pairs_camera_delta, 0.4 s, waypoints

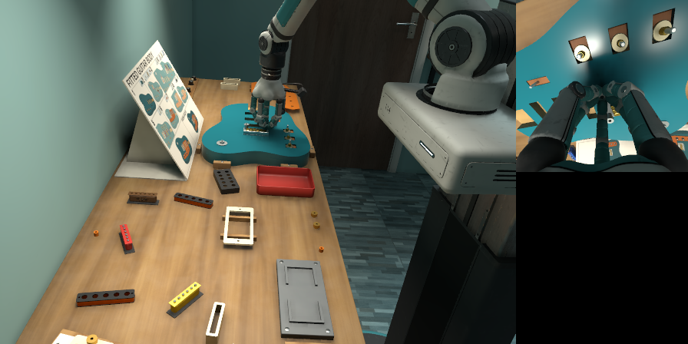R 28 -152 1367, -7 87 49, -93 12 -36, 11, tips 0 -13 146, 13 -4 146, 10 9 146, -8 12 146, -14 -4 146. Base. Camera 600, 7 -87 -49

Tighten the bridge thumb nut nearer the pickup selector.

position x=+0 y=+0 z=+1 rotation rx=-3.5 ry=+42.3 rz=+23.9 grip=-11 thumb thumb_x=+0 thumb_y=+4 thumb_z=-2 index index_x=-5 index_y=+3 index_z=-3 middle middle_x=-4 middle_y=-5 middle_z=-3 ring ring_x=+3 ring_y=-5 ring_z=-3 little little_x=+6 little_y=+1 little_z=-3 | base forward=+0 left=+0 turn_left=+0.0
